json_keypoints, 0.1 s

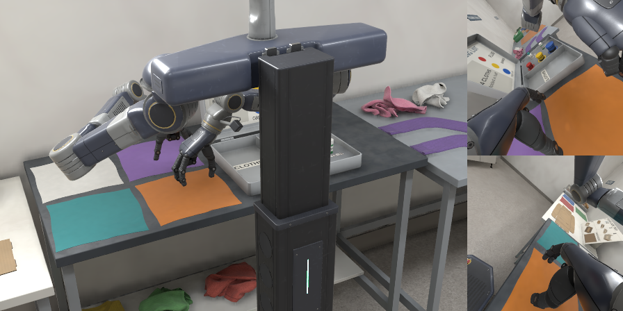R 255 94 109, 0 1 -100, 0 100 1, 71, tips 15 4 125, 24 89 125, 7 90 125, -10 40 66, -21 39 60. L 440 93 105, 0 -1 -100, 0 100 -1, 96, tips 15 10 124, 24 -104 125, 6 -105 126, -10 -40 66, -22 -39 60. Base. Camera -1145 629 924, 81 -38 -45, -44 -90 -3
{"right": {"points": [255.1, 93.5, 228.9, 254.5, 48.9, 108.7, 254.8, 139.5, 109.2], "thumb": [14.7, 4.1, 124.5], "index": [24.1, 89.4, 125.3], "middle": [6.7, 90.0, 124.9], "ring": [-9.8, 40.5, 65.8], "little": [-21.1, 39.4, 59.6]}, "left": {"points": [439.6, 94.1, 225.2, 439.4, 150.9, 104.6, 439.8, 34.9, 105.8], "thumb": [15.2, 9.8, 123.7], "index": [23.6, -104.1, 124.8], "middle": [6.4, -104.8, 125.7], "ring": [-9.9, -40.0, 66.1], "little": [-21.6, -39.2, 59.7]}, "base": [0.0, 0.0, 0.000]}

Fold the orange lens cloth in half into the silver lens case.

{"right": {"points": [256.5, 93.2, 214.3, 255.8, 49.0, 94.0, 256.2, 138.8, 94.5], "thumb": [14.8, 3.9, 124.5], "index": [24.1, 88.4, 125.3], "middle": [6.7, 89.0, 124.9], "ring": [-9.8, 40.9, 65.4], "little": [-21.7, 39.5, 59.2]}, "left": {"points": [441.5, 92.4, 210.5, 441.2, 147.2, 90.0, 441.7, 35.4, 91.0], "thumb": [15.2, 4.0, 125.1], "index": [23.6, -98.0, 125.8], "middle": [6.4, -100.7, 125.7], "ring": [-9.9, -40.0, 65.5], "little": [-21.1, -39.2, 58.7]}, "base": [0.0, 0.2, 0.000]}
